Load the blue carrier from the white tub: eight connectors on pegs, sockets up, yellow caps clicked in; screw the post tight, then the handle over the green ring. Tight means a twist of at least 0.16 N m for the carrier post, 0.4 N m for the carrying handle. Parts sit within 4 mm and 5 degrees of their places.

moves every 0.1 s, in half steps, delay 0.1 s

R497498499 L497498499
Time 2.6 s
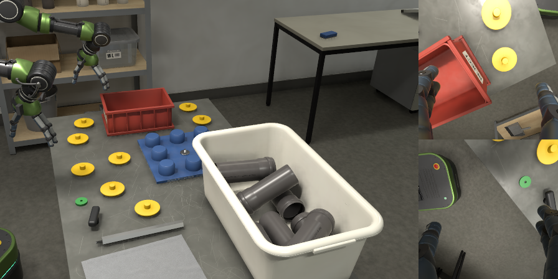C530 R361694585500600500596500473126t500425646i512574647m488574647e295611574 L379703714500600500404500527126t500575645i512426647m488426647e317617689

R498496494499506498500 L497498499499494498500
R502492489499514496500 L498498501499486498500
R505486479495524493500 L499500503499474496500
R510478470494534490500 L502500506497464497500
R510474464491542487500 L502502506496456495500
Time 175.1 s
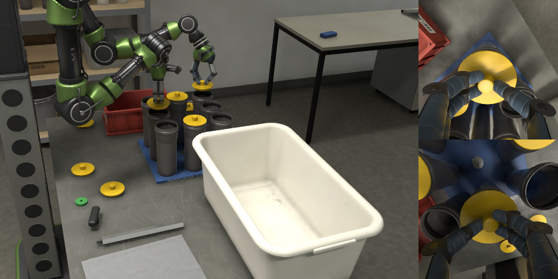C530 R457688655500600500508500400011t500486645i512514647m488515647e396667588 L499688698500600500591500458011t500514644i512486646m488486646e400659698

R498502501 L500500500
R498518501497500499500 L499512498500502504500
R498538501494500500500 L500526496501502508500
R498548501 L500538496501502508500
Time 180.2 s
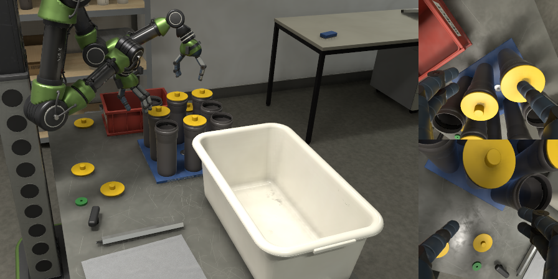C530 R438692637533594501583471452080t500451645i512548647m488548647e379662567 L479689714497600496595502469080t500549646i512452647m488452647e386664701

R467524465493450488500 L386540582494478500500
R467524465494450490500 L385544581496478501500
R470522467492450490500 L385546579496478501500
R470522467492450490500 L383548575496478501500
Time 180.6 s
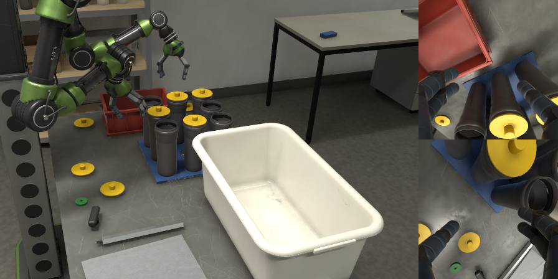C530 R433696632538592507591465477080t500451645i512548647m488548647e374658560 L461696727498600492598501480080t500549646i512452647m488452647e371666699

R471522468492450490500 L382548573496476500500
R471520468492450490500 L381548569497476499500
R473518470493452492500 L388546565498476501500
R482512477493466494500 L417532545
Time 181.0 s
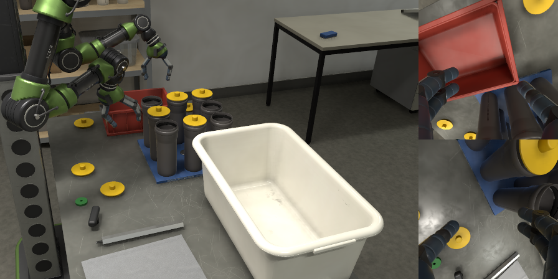C530 R429700627540591514591459504080t500451645i512548647m488548647e371654553 L443703739500599489600500493080t500549646i512452647m488452647e360667693

R490508485
L482506509
hold
R500500500
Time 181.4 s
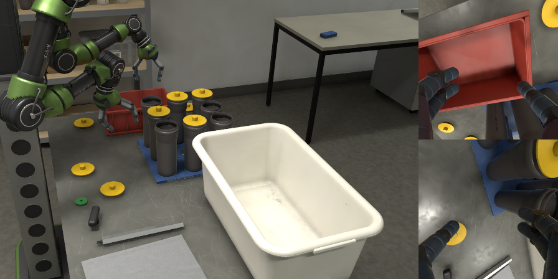C530 R428701626540590516590458512080t500451645i512548647m488548647e370652551 L437706742499599489600501497080t500549646i512452647m488452647e358667691

R498500501500500500500
hold
hold
R492504490497484497500 L462514519499492498500
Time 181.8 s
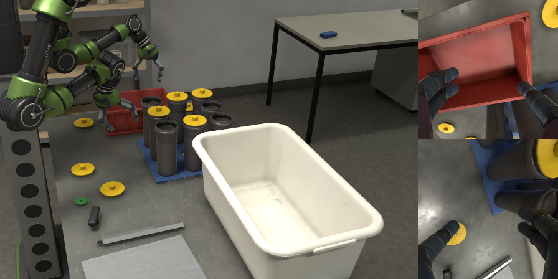C530 R428701626540590516590458512080t500451645i512548647m488548647e370652550 L437706742499599489600501497080t500549646i512452647m488452647e358667691

R486510480494468496500 L425530539499482498500
R480514471492456495500 L390542553499476498500
R477514468492452495500 L376546556499472498500
R477512468489450494500 L371544554499472498500
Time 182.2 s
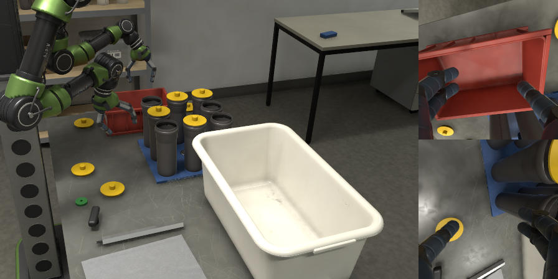C530 R425703622539590520585457531080t500451645i512548647m488548647e369650547 L423711749501599489600499508080t500549646i512452647m488452647e355666685

R478512470489450494500 L369544550500470500500
R480510469489450494500 L368544542500468500500
R482512470488450496500 L367544532500466500500
R485514472488450496500 L363546516499464498500
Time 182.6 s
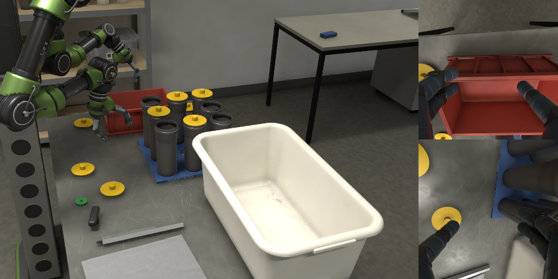C530 R422704618536590525573457553080t500451645i512548647m488548647e368647542 L405717755504599488597498522080t500549646i512452647m488452647e355665679

R485518473487450499500 L363548499499464498500
R488524475487450499500 L362550482500462500500
R490530478485450499500 L368552469500460500500
R492534479484450498500 L375554454503456501500
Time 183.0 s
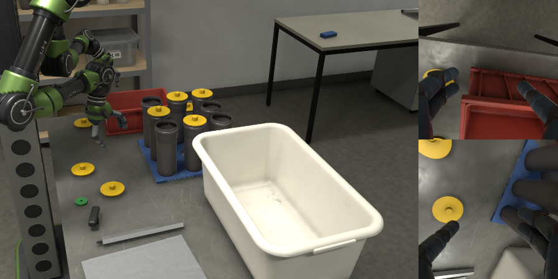C530 R420707614529592528555460573080t500451645i512548647m488548647e368644539 L384725756509599489591497542080t500549646i512452647m488452647e361664670

R495538481484450498500 L385556439503454503500
R497540482485452499500 L406554418505452507500
R497540482483452500500 L433548404507452512500
R497540482483452500500 L467540386508454516500
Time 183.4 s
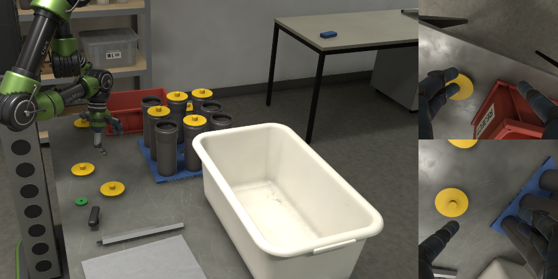C530 R419713611523594527532467589080t500451645i512548647m488548647e370644537 L366733746511599493578496563080t500549646i512452647m488452647e372660661

R498540484483450500500 L495532380507458519500
R500540483484450502500 L513524388506466517500
R500540483484452502500 L518516407506476515500
R501540485484452502500 L513510439504486509500
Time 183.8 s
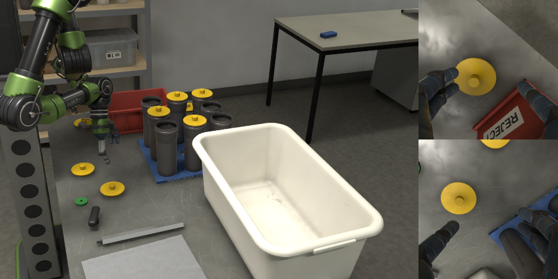C530 R419721608514596523504477597080t500451645i512548647m488548647e373645537 L365739726502600499561499580080t500549646i512452647m488452647e387647643

R499540485483452500500 L506504470
R501538485483450500500
R501538487483450500500
R503538486484452502500
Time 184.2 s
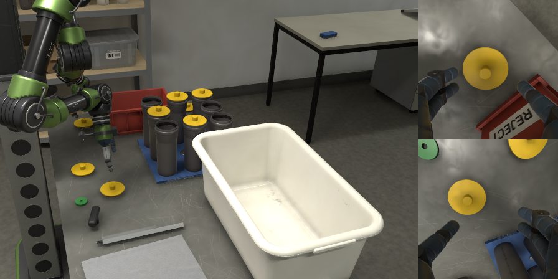C530 R418726605509598518480484597080t500451645i512548647m488548647e376646537 L366739723500600500558500581080t500549646i512452647m488452647e388644639

R503538486484452502500
R504536483484452502500
R505536485484452502500
R505536485484452502500
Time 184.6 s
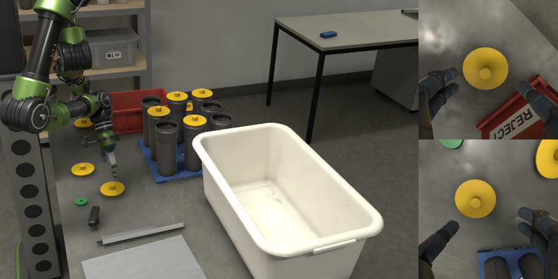C530 R419733603504599510455492589080t500451645i512548647m488548647e379647537 L366739723500600500558500581080t500549646i512452647m488452647e388644639

R503534486484454502500
R504530488485460501500
R503524490487468501500
R502514495492480501500
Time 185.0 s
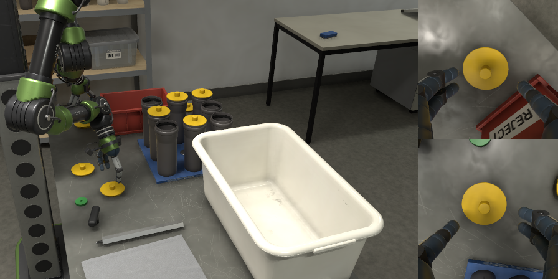C530 R420739600501600502433499575080t500451645i512548647m488548647e383648538 L366739723500600500558500581080t500549646i512452647m488452647e388644639

hold
R500502500498496501500
hold
hold
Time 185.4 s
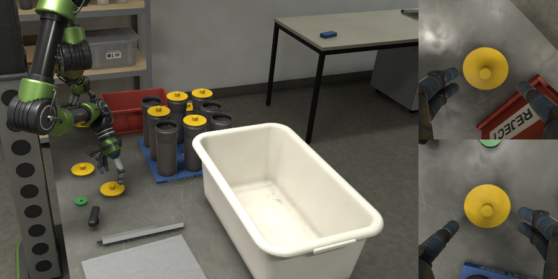C530 R420739600500600500430500571080t500451645i512548647m488548647e383649538 L366739723500600500558500581080t500549646i512452647m488452647e388644639

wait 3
R501498502 L501502502
L501504504
hold
L499502503
